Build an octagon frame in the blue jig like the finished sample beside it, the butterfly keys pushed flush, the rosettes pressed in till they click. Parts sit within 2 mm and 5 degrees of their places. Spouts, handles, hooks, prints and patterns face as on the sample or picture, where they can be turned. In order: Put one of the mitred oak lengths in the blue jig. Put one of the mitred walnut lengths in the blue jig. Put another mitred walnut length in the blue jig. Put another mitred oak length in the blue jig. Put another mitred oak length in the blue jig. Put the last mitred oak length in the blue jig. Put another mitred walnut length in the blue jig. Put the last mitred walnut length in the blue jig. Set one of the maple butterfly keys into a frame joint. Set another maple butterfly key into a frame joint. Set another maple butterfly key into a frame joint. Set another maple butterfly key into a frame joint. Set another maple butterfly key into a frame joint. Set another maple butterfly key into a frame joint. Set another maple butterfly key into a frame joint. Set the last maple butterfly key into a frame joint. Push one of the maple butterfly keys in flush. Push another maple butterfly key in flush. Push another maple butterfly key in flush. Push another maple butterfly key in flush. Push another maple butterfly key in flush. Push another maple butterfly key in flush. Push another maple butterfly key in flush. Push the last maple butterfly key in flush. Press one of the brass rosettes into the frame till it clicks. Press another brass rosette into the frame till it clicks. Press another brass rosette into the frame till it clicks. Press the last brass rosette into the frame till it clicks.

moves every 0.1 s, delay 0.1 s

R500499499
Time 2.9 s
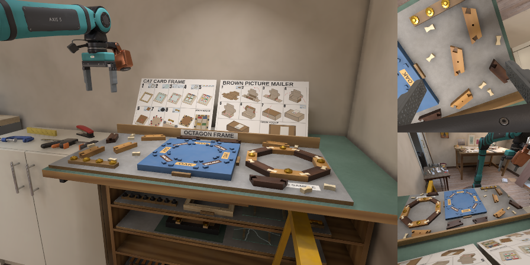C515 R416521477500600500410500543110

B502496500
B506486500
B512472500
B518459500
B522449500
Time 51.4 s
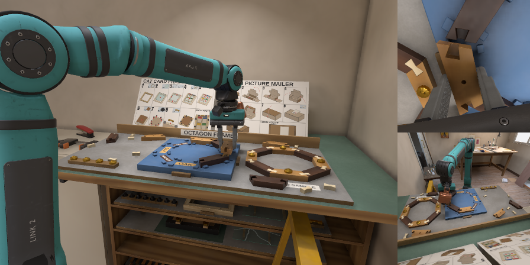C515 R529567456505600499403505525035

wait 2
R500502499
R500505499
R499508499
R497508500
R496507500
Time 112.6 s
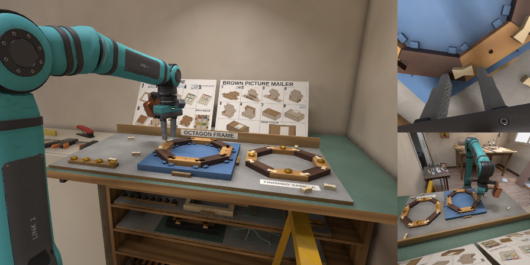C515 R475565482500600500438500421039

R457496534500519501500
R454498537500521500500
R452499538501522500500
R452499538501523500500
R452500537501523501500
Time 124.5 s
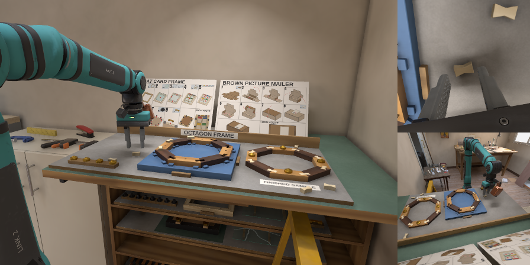C515 R446572470500600500400500498039

hold
R500499499500499501500
R500503499500498501500
R500508499501497501500
R499512499
R499513499
R500510499
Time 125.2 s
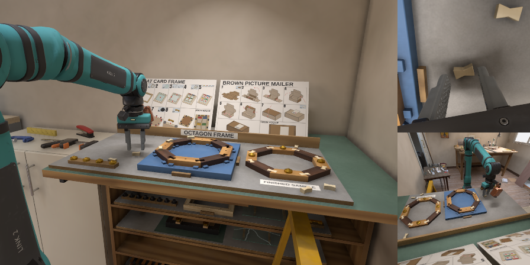C515 R446574470499600500400499495039

R500508499
hold
hold
hold
R500499499500500499461
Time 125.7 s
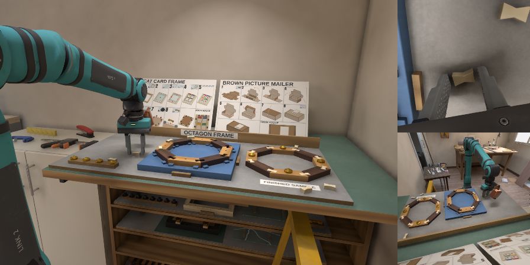C515 R446578470499600501400499495039

hold
hold
hold
R500497499
R500494499
R504486496500502500500
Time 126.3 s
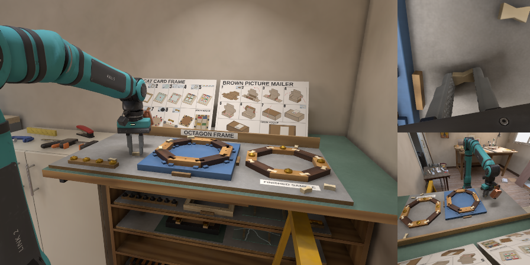C515 R446578470500600500400500495027

R509476491500505500500
R518467482500510500500
R527463474500515500500
R535468468500519500500
R538477465499521500500
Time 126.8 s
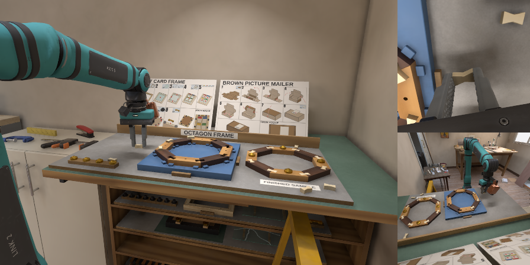C515 R452568465500600501400500505027

R540487465499522500500
R540494464499522499500
R540499464500522499500
R539503464500522499500
R536507467499520499500
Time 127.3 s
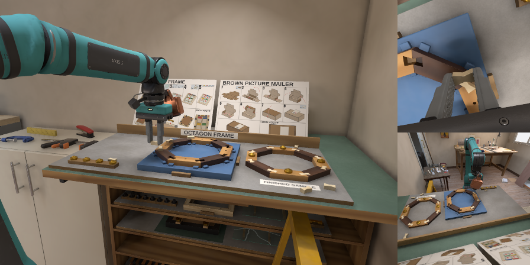C515 R469562450499600501407499538027

R532511471499518499500
R524511478499513499500
R514509487500508499500
R506505494
R501502498
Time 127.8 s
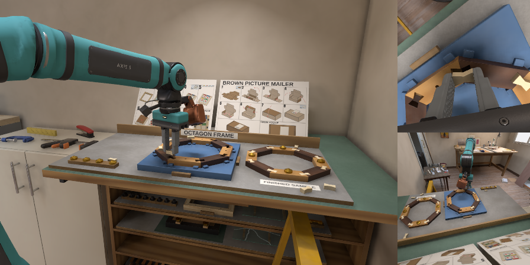C515 R482566439500600500420500559027

R500500499500500500500
hold
hold
R499501499
R499503499
R499504499
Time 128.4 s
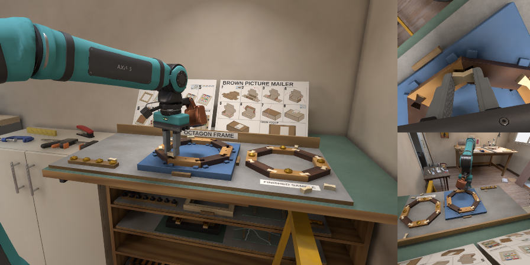C515 R483567439500600500420500560027

R499504500
R499504500
R499505500
R499505499
R500507499
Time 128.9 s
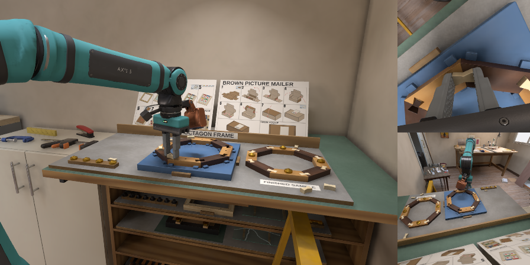C515 R482569439500600500420500560027

hold
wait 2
R499502499
R499500499500500500510
R499500499500500500509
hold
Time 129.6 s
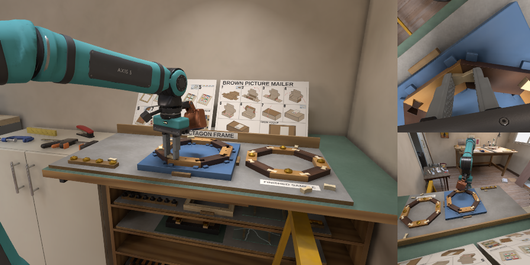C515 R482569439500600500420500560035

hold
R500499499
R500496499
R499492499
R496485500
R490481502500498500503
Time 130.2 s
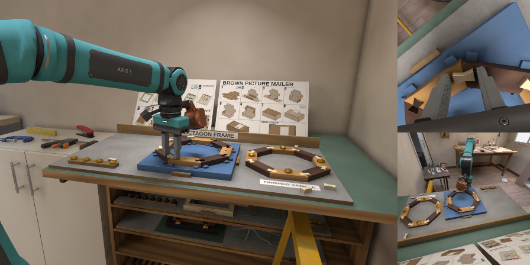C515 R482568439500600500420500560036

R477484506500495500500
R462490510500491500500
R448495514500489500500
R440498516500487500500
R437499517500487501500
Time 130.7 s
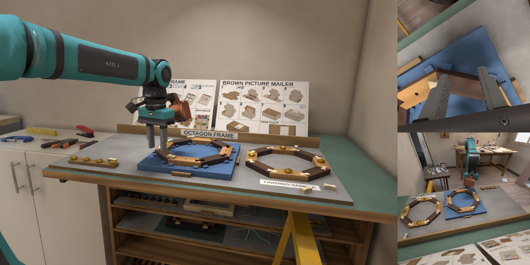C515 R468563443501600500414501551039

R436502518500486501500
R436507518500486501500
R437513517501486501500
R444518515501488501500
R453519512501490501500
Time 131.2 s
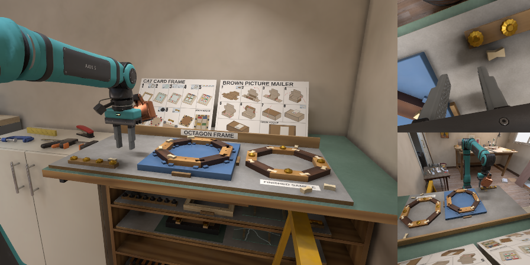C515 R440566450501600500405501532039

R469515508500494501500
R483510504500497501500
R494505501500499501500
hold
hold
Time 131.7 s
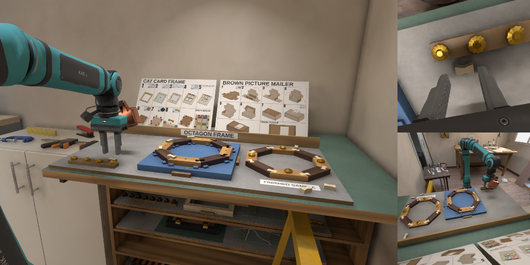C515 R430572453500600500403500524039

hold
R500499499500501500500
R500499500500503500500
R499503500501504500500
R499507500501504500500
R499512499
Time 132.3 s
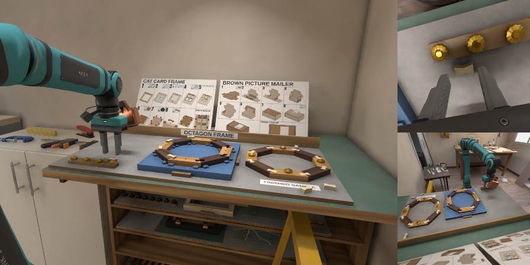C515 R430572453500600500404500527039

R500513499
R500512499
R500508499
R500504499
hold
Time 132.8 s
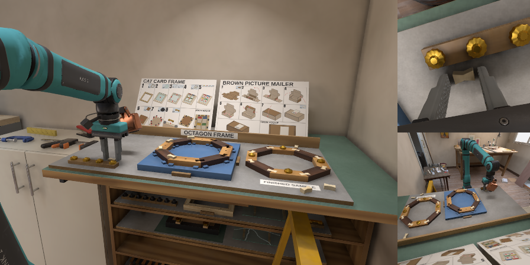C515 R430577453500600500404500529039

hold
R500499499500500500461
hold
hold
hold
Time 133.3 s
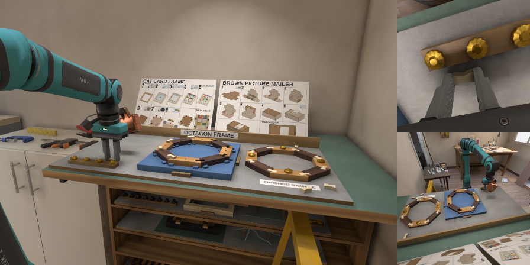C515 R430578453500600500404500529027

R499498499
R499495499
R500490499
R502480500
R505470501500501500500
R516464505500502500500
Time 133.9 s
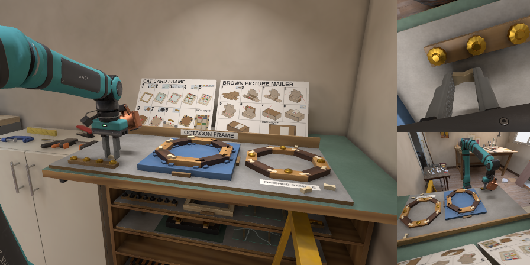C515 R430574453500600501404500529027

R528463510500503500500
R544471516500505500500
R554481519500506499500
R560491521500507499500
R562496521500507499500
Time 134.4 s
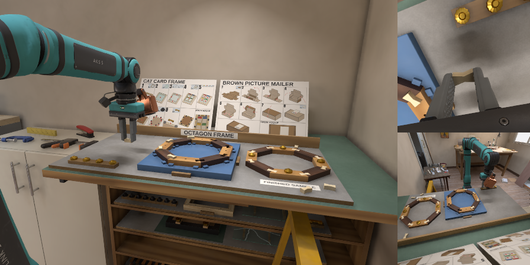C515 R446561460499600501406499535027

R562498521500507499500
R562500521500506499500
R562500521500506499500
R562500522500507499500
R562500522500507499500
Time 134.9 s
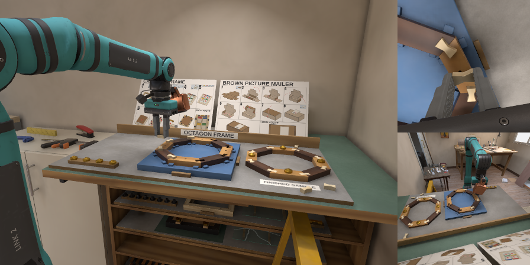C515 R473561470499600500410499544027

R562500522500507499500
R562500522500506499500
R562500522500507500500
R561503521500507500500
R558506520500506500500
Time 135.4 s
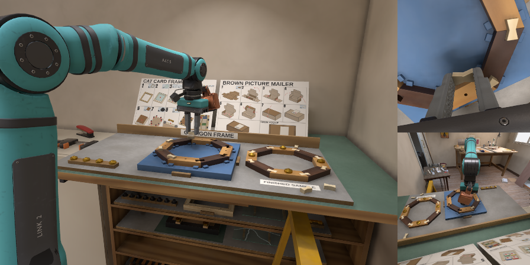C515 R501561481499600500416499554027

R549511517500505499500
R537513513500504499500
R521512507
R509507503
hold
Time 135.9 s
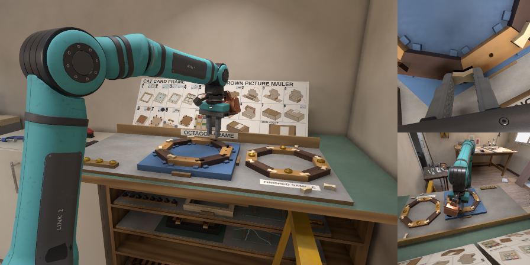C515 R519566488500600500419500559027

R499500499
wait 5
R499499500
R498499500
hold
hold
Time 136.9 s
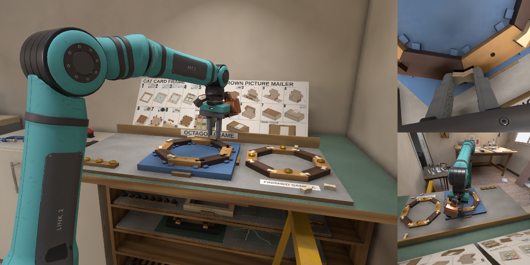C515 R519567488500600500419500559027

hold
R499500499
R499502499
R499503499
R499503500
R499504500
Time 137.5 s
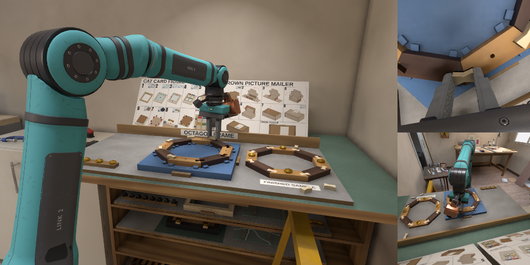C515 R518567488500600500419500559027

R499504499
R500505499
R500506499
hold
hold
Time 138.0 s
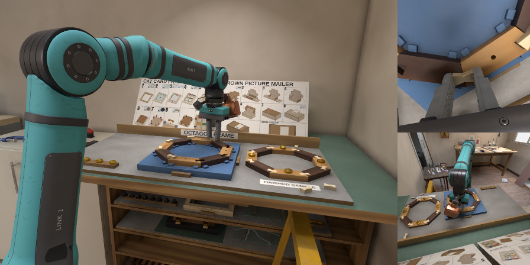C515 R518569488500600500419500559027

hold
R499502499
R499500499500500500510
R499500499500500500509
hold
hold
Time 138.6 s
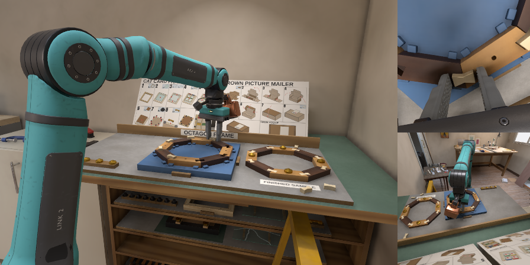C515 R518569488500600500419500559036

R500497499
R500494500
R501490500
R507484500500499500500
R516480499
R533483500500497500500
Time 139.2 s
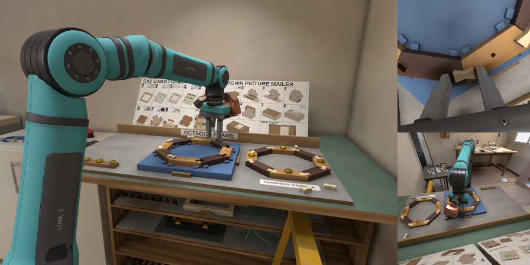C515 R519567488500600500419500559036

R548490500500496500490
R560496501500494500500
R565498501500494500500
R567498500500494499500
R567499500500494499500
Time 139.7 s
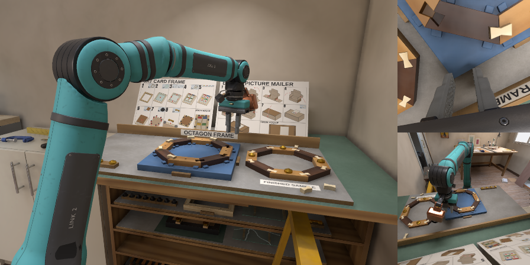C515 R540562489499600500416499553026

R566499500500494499500
R566499501500494499500
R566499501500494500500
R566499501500494500500
R565500501500494500500
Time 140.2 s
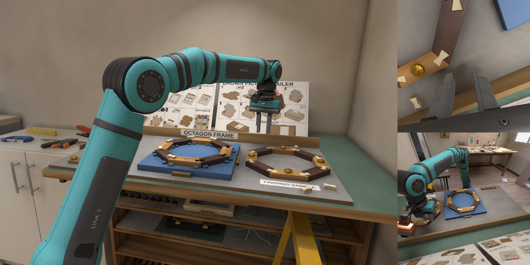C515 R570562490500600500411500546026

R564502500500495499500
R558508500500495499500
R548514500500496499500
R531519501500497499500
R516519500
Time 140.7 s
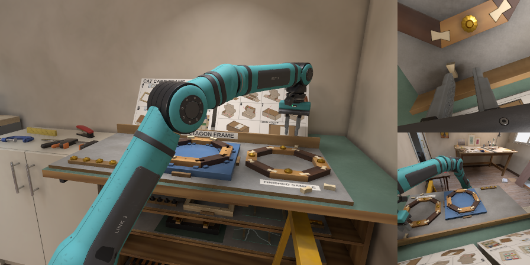C515 R598565491499600500408499538026

R504515500
R500509499
hold
R499500500
hold
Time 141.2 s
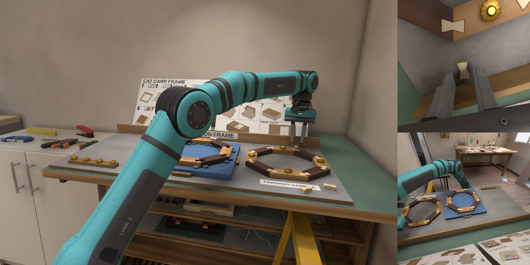C515 R602572491500600500407500537026

hold
hold
R499498500500501500500
R499499500500503500500
R499502500500505500500
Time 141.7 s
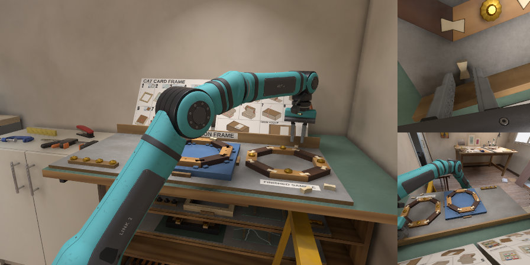C515 R602572491500600500407500538026

R499506499500505500500
R499510499
R499512499500502500500
R498511499
R498508500
